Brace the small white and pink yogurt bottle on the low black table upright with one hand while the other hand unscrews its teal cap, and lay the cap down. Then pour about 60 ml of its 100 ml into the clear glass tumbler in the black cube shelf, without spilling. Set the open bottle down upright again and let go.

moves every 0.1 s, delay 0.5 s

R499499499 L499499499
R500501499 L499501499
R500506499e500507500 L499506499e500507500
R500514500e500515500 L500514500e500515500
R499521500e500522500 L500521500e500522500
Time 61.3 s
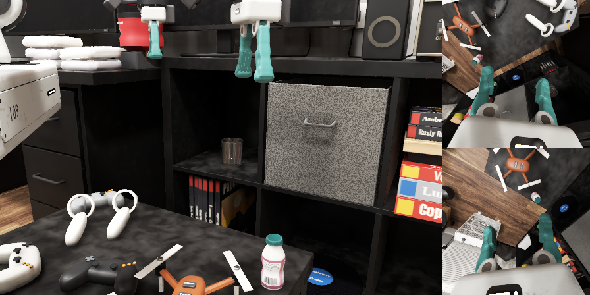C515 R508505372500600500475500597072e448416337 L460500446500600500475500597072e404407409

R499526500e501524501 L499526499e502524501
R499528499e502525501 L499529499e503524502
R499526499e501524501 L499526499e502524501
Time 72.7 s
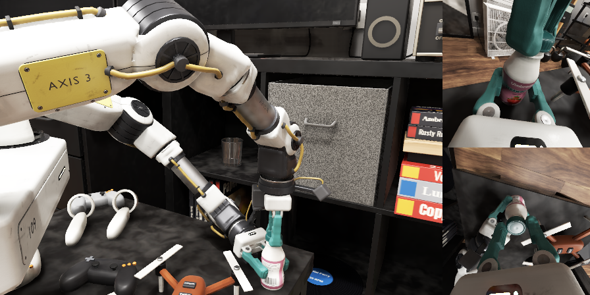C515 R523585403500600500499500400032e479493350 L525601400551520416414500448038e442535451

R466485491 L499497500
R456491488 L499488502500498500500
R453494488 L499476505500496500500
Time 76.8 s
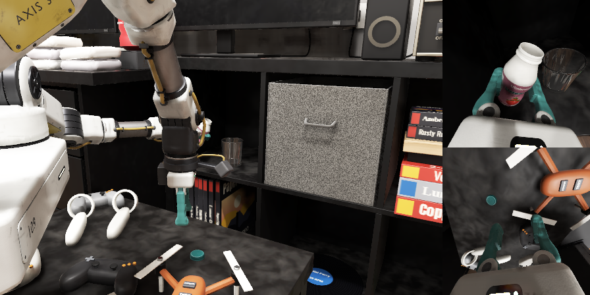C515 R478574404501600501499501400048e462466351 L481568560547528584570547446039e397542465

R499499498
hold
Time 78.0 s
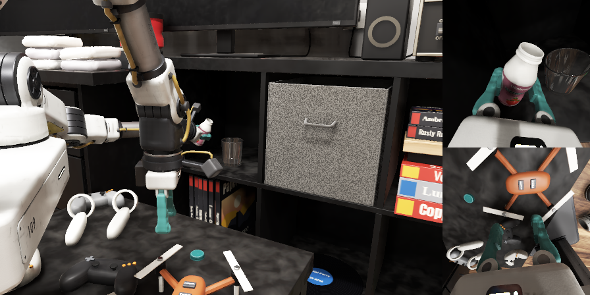C515 R473567386500600500499500400048e456455339 L481568560546527585569549447039e399542465

L515494507507499517500
L515498507509500519500
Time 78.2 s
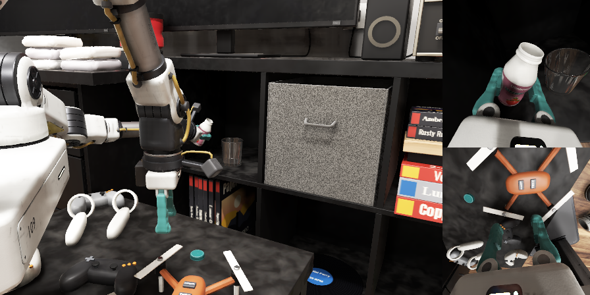C515 R473567386500600500499500400048e456455339 L481568560546527585569549447039e399542465

L513497506510500520500
L510498504510500519500
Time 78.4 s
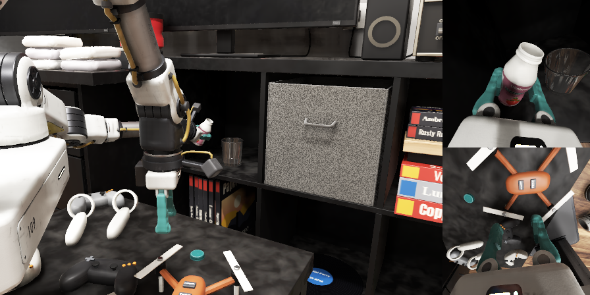C515 R473567386500600500499500400048e456455339 L482567561545527585569550447039e400542465

L507498502509500518500
L505498500508500517500
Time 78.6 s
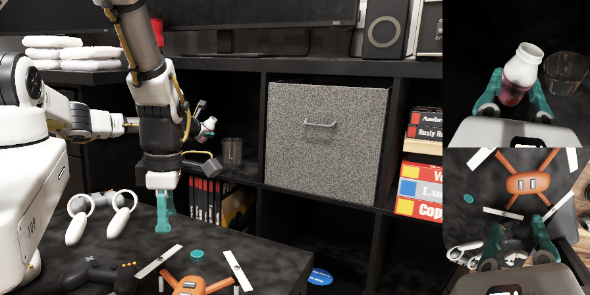C515 R473567386500600500499500400048e456455339 L485565561543528586565557449039e403538467

L503498498508500516500
L502498498507500514500
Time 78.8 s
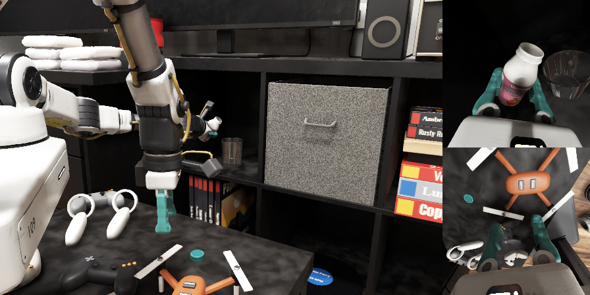C515 R473567386500600500499500400048e456455339 L488565563539529588557567453039e409535468

L501499498507500513500
L501499499506500512500
